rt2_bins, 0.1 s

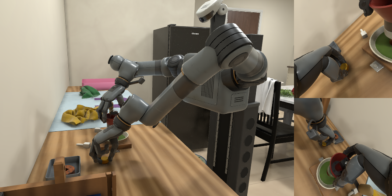R 497 -123 924, -1 0 -100, 98 21 -1, 81, tips 16 -5 123, 28 95 125, 6 91 125, -14 43 56. L 584 20 820, 0 0 -100, -94 34 0, 19, tips 16 -30 122, 25 -67 124, 6 -65 124, -13 -41 58. Base. Camera 805 707 1204, -48 -85 -22, -87 49 1

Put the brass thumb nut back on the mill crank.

0 128 128 129 128 128 128 35 128 128 128 128 128 128 128 128 128 128 128 128 128 128 128 128 128 128 243 128 129 129 128 127 129 128 127 128 128 128 127 128 128 128
